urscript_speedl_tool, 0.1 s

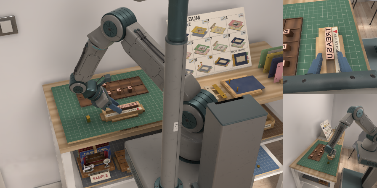R -109 1060 1324, 64 74 22, 33 -1 -94, 38. Base. Camera 1932, 0 60 80, 100 1 0

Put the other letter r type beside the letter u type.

speedl(in_tool([0.049, 0.001, -0.054, 0.00, 0.00, 0.00]), a=5)
rq_move(167)
set_base([0.000, 0.000, 0.00])
